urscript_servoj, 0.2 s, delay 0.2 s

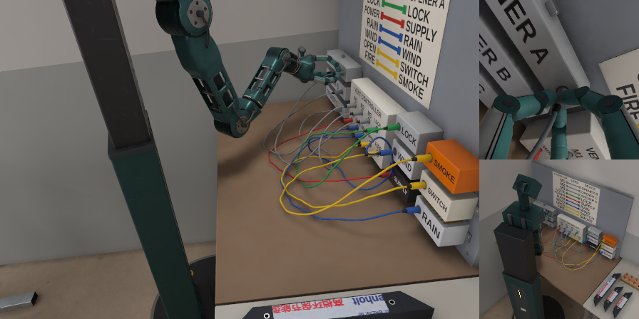R joints -27 12 115 0 -69 77, 597 161 196, 93 -23 -27, -7 -87 49, 9, tips 0 -12 152, 11 6 151, -12 7 151. Torso joints 677. Base. Camera -55 -872 605, 21 83 -52, 94 -31 -11
servoj([-0.4742, 0.2062, 2.0120, -0.0064, -1.2022, 1.3390])
rq_move(240)
set_thumb([0.000, -0.012, 0.152])
set_index([0.011, 0.006, 0.151])
set_middle([-0.012, 0.007, 0.151])
set_torso([0.677])
set_base([0.000, 0.000, 0.0000])

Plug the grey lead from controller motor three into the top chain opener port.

servoj([-0.4696, 0.2087, 2.0074, -0.0040, -1.2017, 1.3381])
rq_move(228)
set_thumb([0.000, -0.016, 0.152])
set_index([0.013, 0.008, 0.152])
set_middle([-0.015, 0.009, 0.152])
set_base([0.000, 0.000, 0.0002])
